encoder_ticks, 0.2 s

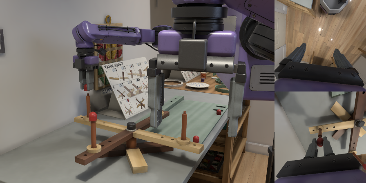R joints 79 32 105 68 -63 -116 8, 620 -210 230, 0 0 -100, -91 42 0, 23. L joints 115 120 92 127 25 158 -163, 261 500 354, 0 0 -100, -98 21 0, 94. Torso joints 825. Base. Camera 295 887 490, 11 -96 -24, -99 -11 0
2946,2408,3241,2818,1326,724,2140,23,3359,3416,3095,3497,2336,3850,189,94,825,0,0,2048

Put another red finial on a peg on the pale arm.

2930,2416,3237,2822,1307,749,2123,0,3359,3416,3094,3496,2336,3849,189,94,825,0,0,2048
